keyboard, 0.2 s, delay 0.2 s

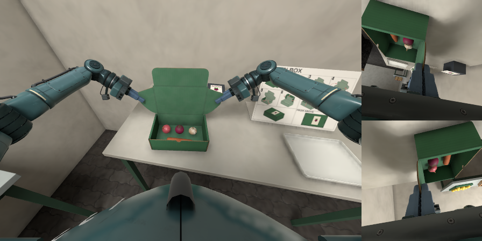R 172 328 463, -76 64 0, 0 0 -100, 2. L -183 329 473, 77 64 -1, 1 0 100, 2. Base. Head 0 45. Camera 505, 0 71 71, 100 0 0

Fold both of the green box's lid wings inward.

R> a3 f2 s12 i1 e11 x2 L> d2 s13 i1 q11 x2
